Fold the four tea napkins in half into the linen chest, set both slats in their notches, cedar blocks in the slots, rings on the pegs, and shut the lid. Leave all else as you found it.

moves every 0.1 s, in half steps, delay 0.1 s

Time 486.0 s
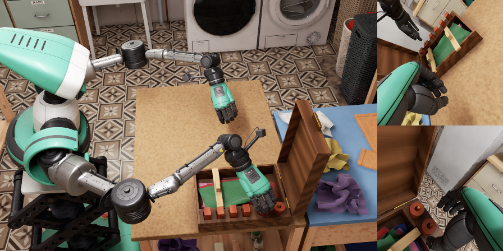C544 R550755441518598508556496417060t515509624i521584626m504584625r488585621l472587609e456716411 L524753528525597497489506599003t515462625i521444625m504444625r488443621l473441609e439719589

R494450511491474497500e490480488
R494448511489474498500e488478488
R494446511489474498500e493480493
R494444513489472498500
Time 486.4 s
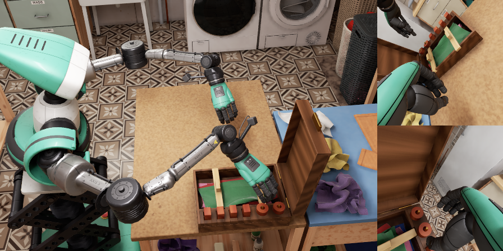C544 R549743444518598503572489431060t515509624i521584626m504584625r488585621l472587609e454711409 L524753528525597497489506599003t515462625i521444625m504444625r488443621l473441609e439719589

R495444515489472496500
R497442519488472492500
R502442520490472490500
R502440520490470490500
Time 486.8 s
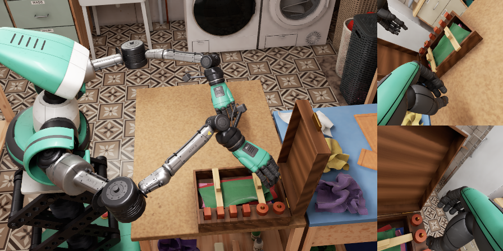C544 R549731448522597499584480449060t515509624i521584626m504584625r488585621l472587609e452708407 L524753528524597497489506599003t515462625i521444625m504444625r488443621l473441609e439719589

R501440518490472490500
R501442518490472490500e493482493
R501442518490472488500
R501442518490472488500
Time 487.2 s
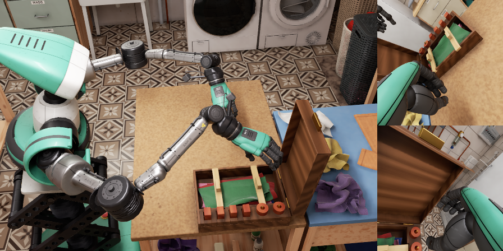C544 R550720451529596498590472467060t515509624i521584626m504584625r488585621l472587609e451706407 L524753528525597497489506599003t515462625i521444625m504444625r488443621l473441609e439719589

R506442519492472489500
R509444519492474489500
R516444521493476485500
R522446522495476483500
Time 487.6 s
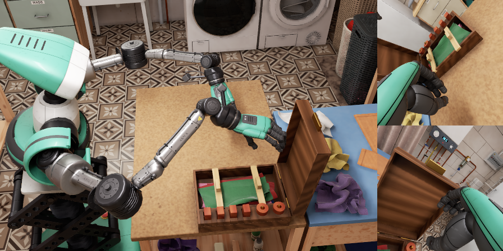C544 R552708455537593498592463487060t515509624i521584626m504584625r488585621l472587609e450704407 L524753528525597497489506599003t515462625i521444625m504444625r488443621l473441609e439719589

R526448520497476484500
R528452519497478486500
R531460517498484488500e510484521
R537470516498490490500
